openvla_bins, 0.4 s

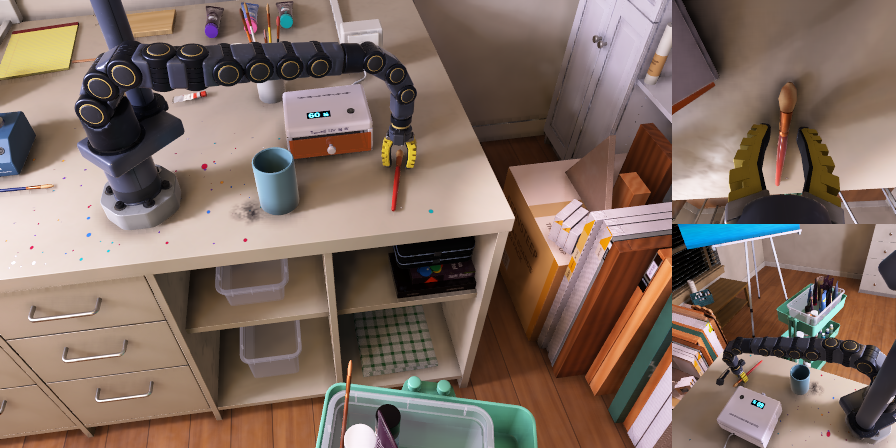R 142 -145 1246, 3 75 66, 99 9 -14, 32. Camera 1611, -5 -68 -73

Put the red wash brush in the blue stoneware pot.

128 130 130 128 128 128 87
